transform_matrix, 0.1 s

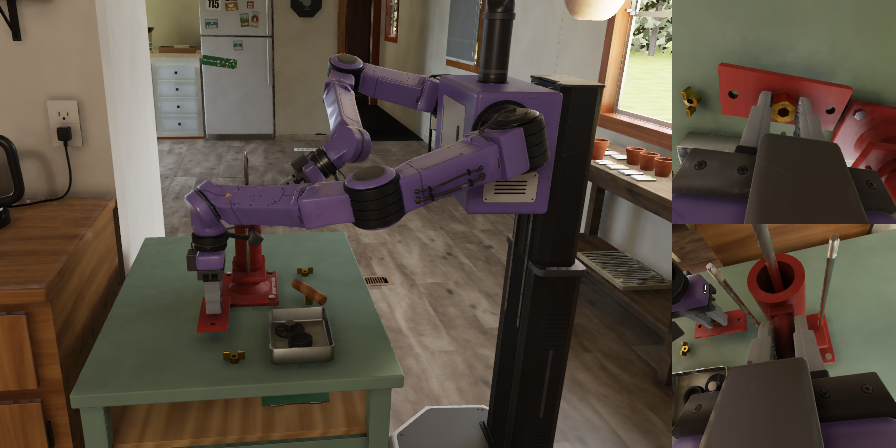R 521 5 223, 82 7 -57, 8 -100 -1, 24. L 634 195 61, 0 0 -100, 8 -100 0, 28. Base. Camera 453 1287 616, -5 -94 -33, -100 5 2
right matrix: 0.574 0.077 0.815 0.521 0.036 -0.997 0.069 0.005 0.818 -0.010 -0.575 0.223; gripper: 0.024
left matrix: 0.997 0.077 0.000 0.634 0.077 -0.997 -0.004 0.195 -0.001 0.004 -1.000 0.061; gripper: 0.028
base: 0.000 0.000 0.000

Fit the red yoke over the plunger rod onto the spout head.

right matrix: 0.568 0.078 0.819 0.520 0.035 -0.997 0.070 0.005 0.822 -0.011 -0.569 0.224; gripper: 0.000
left matrix: 0.997 0.077 0.002 0.633 0.077 -0.997 -0.003 0.195 0.001 0.003 -1.000 0.066; gripper: 0.000
